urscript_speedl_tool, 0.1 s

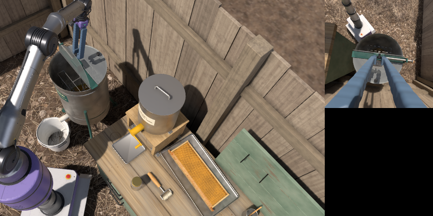R -391 1737 1254, -18 97 -15, -65 0 76, 23. Camera 2837, 10 89 44, 99 -11 0

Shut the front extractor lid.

speedl(in_tool([0.000, 0.000, 0.000, 0.00, 0.00, 0.00]), a=5)
rq_move(226)
